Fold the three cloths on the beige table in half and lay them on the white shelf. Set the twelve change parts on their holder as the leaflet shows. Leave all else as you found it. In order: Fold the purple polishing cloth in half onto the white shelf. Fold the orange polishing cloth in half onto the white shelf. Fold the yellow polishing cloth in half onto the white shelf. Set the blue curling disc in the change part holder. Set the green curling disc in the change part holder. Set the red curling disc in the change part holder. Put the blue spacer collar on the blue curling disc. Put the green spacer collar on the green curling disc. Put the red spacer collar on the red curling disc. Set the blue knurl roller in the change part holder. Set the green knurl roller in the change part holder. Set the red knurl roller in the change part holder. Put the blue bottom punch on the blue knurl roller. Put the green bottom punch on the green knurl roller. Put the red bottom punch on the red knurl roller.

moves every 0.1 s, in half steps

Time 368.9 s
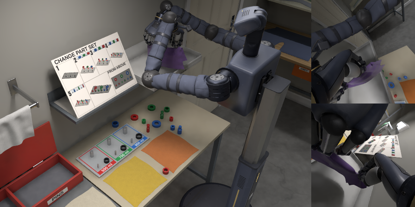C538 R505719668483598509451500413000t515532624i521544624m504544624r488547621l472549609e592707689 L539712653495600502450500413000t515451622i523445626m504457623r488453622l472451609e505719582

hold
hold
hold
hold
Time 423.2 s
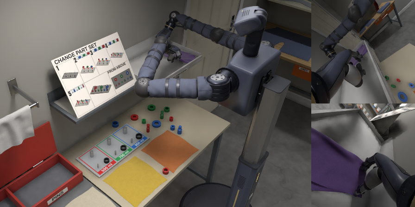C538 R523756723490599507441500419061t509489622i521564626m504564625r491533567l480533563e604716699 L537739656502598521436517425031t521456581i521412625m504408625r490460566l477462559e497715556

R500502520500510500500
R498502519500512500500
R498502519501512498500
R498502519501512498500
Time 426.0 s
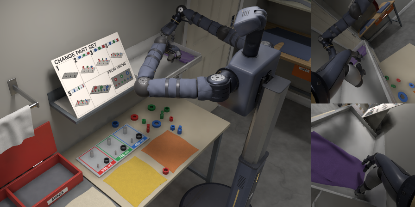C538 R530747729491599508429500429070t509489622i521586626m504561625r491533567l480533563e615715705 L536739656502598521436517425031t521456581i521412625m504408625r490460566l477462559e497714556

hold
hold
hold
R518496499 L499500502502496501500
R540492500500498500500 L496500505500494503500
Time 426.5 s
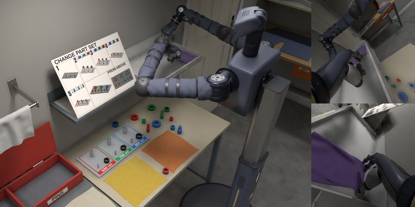C538 R532747728491599508429500429071t509489623i521589626m504561625r491533567l480533563e617716706 L536739657501598521437517424031t521456581i521412625m504408625r490460566l477462559e497714556

R560490500498494499500 L496498509499490504500
R571490496497492498500 L494498518501488506500
R573490492497492498500 L491500526501486506500
R571492488498492496500 L484500531501484506500
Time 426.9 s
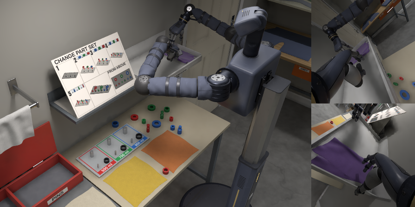C538 R546745728492599507433500426071t509489623i521589626m504561625r491533567l480533563e630719711 L534739660496598521443515419031t521456581i521412625m504408625r490460566l477462559e497712558

R569496482496494495500 L482500541500482510500
R567500478495496496500 L480502550499480512500
R561502476495498496500 L482502561499480512500
R555502476e556504505 L481502568499482512500
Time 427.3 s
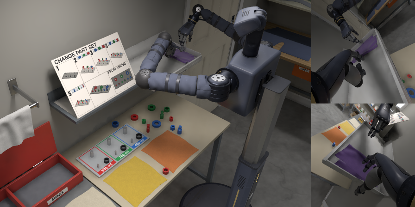C538 R559744724494600505435500424071t509489623i521589626m504561625r491533567l480533563e644722713 L530739669487597519453511412031t521456581i521412625m504408625r490460566l477462559e499709568

R547502478495500496500e550498503 L483504572499482512500
R541504478e543504500 L483504572499482512500
R537504478498500496500e538504499 L486506572499482512500
R534504478498500496500 L492508571499484512500
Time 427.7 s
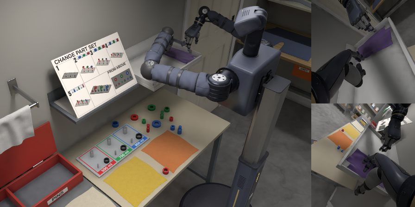C538 R570745718497600503435500424071t509489623i521589626m504561625r491533567l480533563e654723713 L525740687475596514467506406031t521456581i521412625m504408625r490460566l477462559e504706583

R530506480497500498500 L498510573500486510500
R527506480497500498500 L502510574498488509500
R526508482497500498500 L506514575498488509500
R521510486497500498500 L509518572498490509500
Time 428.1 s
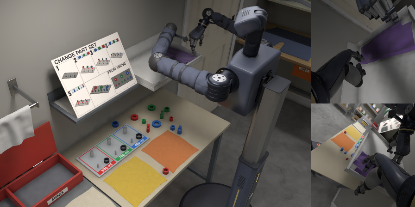C538 R577746714498600501435500424071t509489623i521589626m504561625r491533567l480533563e661723712 L525743703468594510476502403031t521456581i521412625m504408625r490460566l477462559e514705599

R516516489497500498500 L506530565500490507500
R509522492 L502540557500490507500
R501524496 L500540537
R498522499 L498534519e518510513
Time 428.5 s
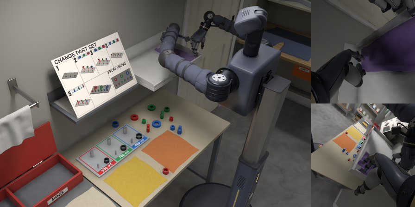C538 R579751712499600500435499424071t509489623i521589626m504561625r491533567l480533563e664725711 L526750715463593506482500402031t521456581i521412625m504408625r490460566l477462559e525707610

R498512499 L498522506
hold
R501500498
hold
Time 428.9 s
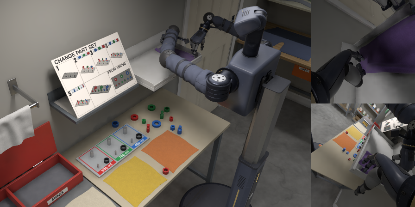C538 R579753712500600500435500424071t509489623i521589626m504561625r491533567l480533563e664725711 L526753716463593507482500402031t521456581i521412625m504408625r490460566l477462559e526708611

hold
hold
R498508499 L498506499
R500514497 L498510499
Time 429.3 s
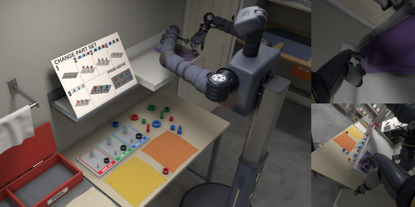C538 R579753712499600500435499424071t509489623i521589626m504561625r491533567l480533563e664725711 L526753716463593507482500402031t521456581i521412625m504408625r490460566l477462559e526708610

R500514497 L498512499
R500512500 L500510500
R500508500 L501508498
R500506500 L503506500
